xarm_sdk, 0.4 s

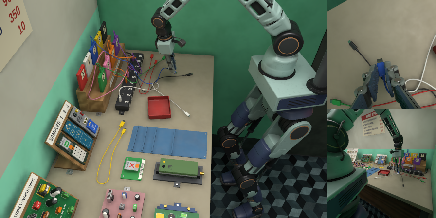R 414 -245 98, -21 -4 -98, 41 90 -12, 15. Base. Camera 676 949 1044, -13 -69 -71, -98 18 0
arm.set_servo_cartesian([413.6, -245.1, 98.4, -172.8, -9.8, 154.3])
arm.set_gripper_position(91)
base.move(0.0, 0.0, 0.0)

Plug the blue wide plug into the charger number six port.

arm.set_servo_cartesian([457.6, -271.9, 93.9, -169.9, 18.2, 161.3])
arm.set_gripper_position(0)
base.move(0.0, 0.1, 0.0)
